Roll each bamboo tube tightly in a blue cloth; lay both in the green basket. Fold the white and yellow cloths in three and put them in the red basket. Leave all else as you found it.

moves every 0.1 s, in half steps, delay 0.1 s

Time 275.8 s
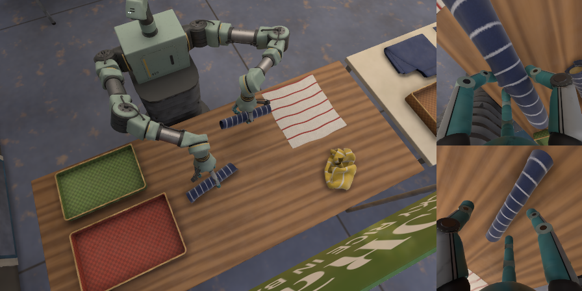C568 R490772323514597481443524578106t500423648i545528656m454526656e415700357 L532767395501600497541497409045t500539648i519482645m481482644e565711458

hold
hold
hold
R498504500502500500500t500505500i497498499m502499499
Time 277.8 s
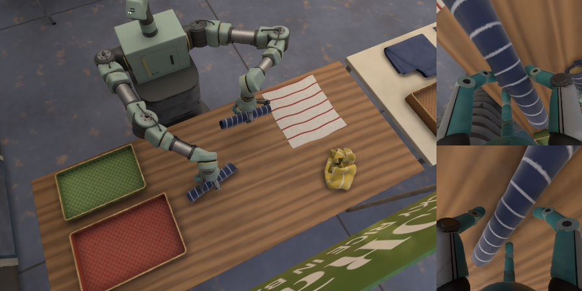C568 R491793322504600494442507581092t500445647i547527647m454527647e428720360 L532767395501600497541497409045t500539648i519482645m481482644e565711458

hold
hold
R495498503
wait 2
Rt500508500i493496500m507496500
Rt500512500i490494500m510494500
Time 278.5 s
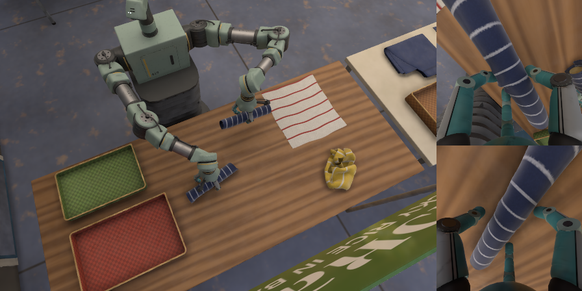C568 R491794322504600494442507581093t500446647i547528647m453527647e428721360 L532767395501600497541497409045t500539648i519482645m481482644e565711458

Rt500511500i490494500m510494500
Rt500512500i490494500m510494500
Rt500513500i490494500m511494500
Rt500512500i489494500m511494500
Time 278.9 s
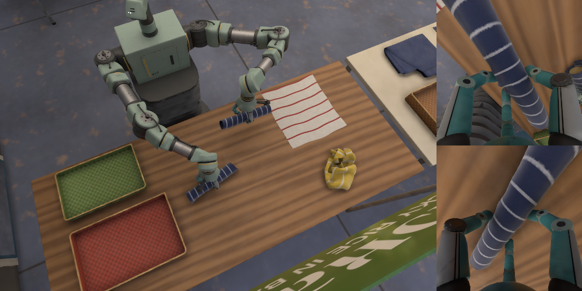C568 R491794322504600494442507581065t500461647i535521647m465520647e428721360 L532767395501600497541497409045t500539648i519482645m481482644e565711458

Rt500503499i498498499m502498499
Rt500511497i492493497m508493497
Rt500517495i485489495m515489494
Rt500520494i482487493m518487493
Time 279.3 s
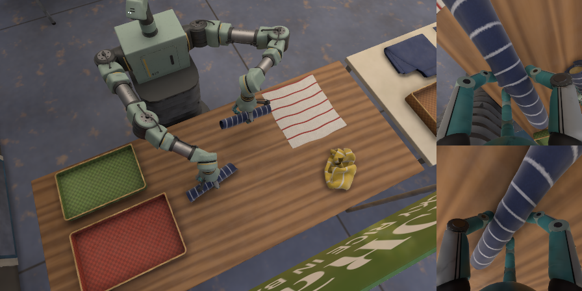C568 R491794322504600494442507581058t500462648i531520646m470520647e428721360 L532767395501600497541497409045t500539648i519482645m481482644e565711458

Ri484488494
Ri488488495
Rm510488496
hold
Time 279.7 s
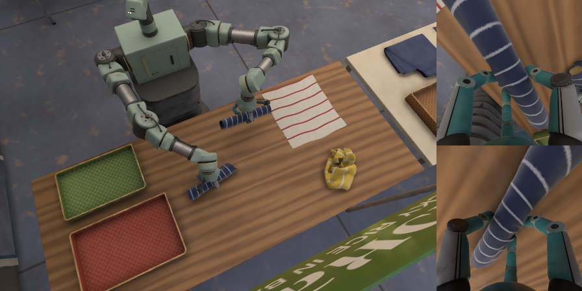C568 R491794322504600494442507581049t500462648i523520645m478519645e428721359 L532767395501600497541497409045t500539648i519482645m481482644e565711458

hold
hold
hold
hold
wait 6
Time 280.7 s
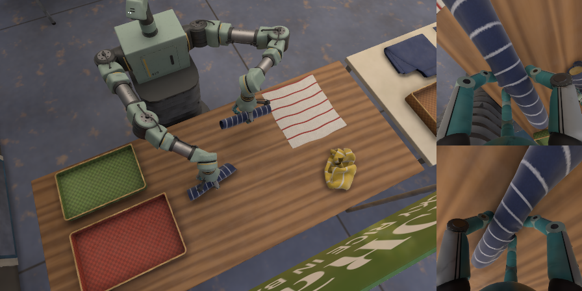C568 R491794322504600494442507581048t500462648i522520645m479519645e428721360 L532767395501600497541497409045t500539648i519482645m481482644e565711458

hold
hold
hold
hold
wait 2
